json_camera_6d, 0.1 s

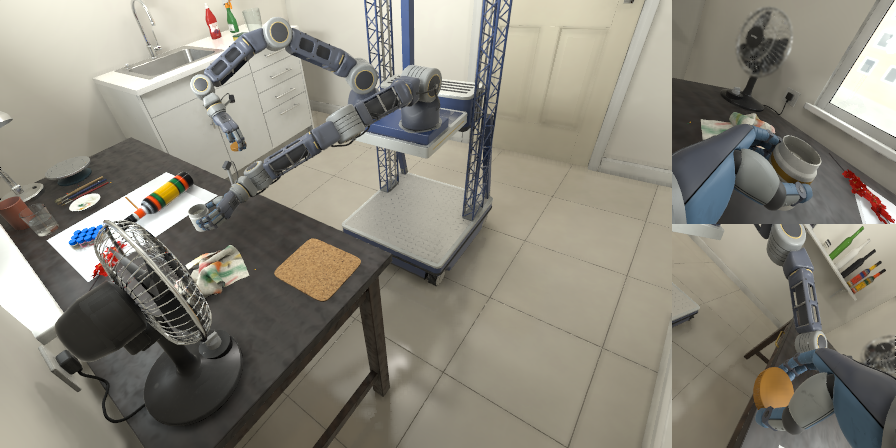R -353 -287 1309, 14 76 64, 63 42 -65, 49, tips 12 10 104, 19 72 106, 4 71 105, -8 37 46. L -402 -25 1092, -92 39 7, -20 -61 77, 50, tips 13 -10 104, 16 -73 105, 3 -73 105, -11 -73 102. Camera 1457, -14 -76 -64
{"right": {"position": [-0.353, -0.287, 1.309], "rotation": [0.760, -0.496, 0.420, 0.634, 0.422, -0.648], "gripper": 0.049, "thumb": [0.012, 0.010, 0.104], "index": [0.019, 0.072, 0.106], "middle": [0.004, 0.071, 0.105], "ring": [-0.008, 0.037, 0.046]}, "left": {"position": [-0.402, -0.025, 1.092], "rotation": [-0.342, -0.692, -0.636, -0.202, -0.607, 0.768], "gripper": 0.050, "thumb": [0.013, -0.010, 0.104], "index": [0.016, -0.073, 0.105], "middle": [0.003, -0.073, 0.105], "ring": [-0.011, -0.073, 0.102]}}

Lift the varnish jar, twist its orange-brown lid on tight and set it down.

{"right": {"position": [-0.356, -0.301, 1.297], "rotation": [0.760, -0.496, 0.420, 0.634, 0.422, -0.648], "gripper": 0.034, "thumb": [0.015, 0.053, 0.089], "index": [0.018, 0.050, 0.102], "middle": [0.005, 0.047, 0.098], "ring": [-0.008, 0.037, 0.046]}, "left": {"position": [-0.405, -0.039, 1.081], "rotation": [-0.341, -0.691, -0.637, -0.201, -0.608, 0.768], "gripper": 0.035, "thumb": [0.015, -0.054, 0.087], "index": [0.017, -0.046, 0.101], "middle": [0.004, -0.059, 0.102], "ring": [-0.010, -0.065, 0.102]}}
